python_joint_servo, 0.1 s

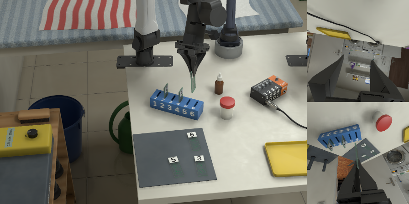R joints 35 -1 99 63 113 55, 343 -141 154, 48 -15 -87, 39 92 6, 3. L joints 0 -42 154 5 88 -1, 351 294 117, 89 -3 -45, 4 100 0, 75. Camera 1563 -203 1031, -78 -4 -63, -3 100 -2
right.servo_j([0.618, -0.019, 1.735, 1.091, 1.981, 0.965])
right.gripper.move(0.003)
left.servo_j([0.007, -0.739, 2.687, 0.088, 1.543, -0.018])
left.gripper.move(0.075)

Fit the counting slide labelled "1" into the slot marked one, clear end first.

right.servo_j([0.506, -0.152, 1.842, 1.091, 1.908, 0.869])
right.gripper.move(0.000)
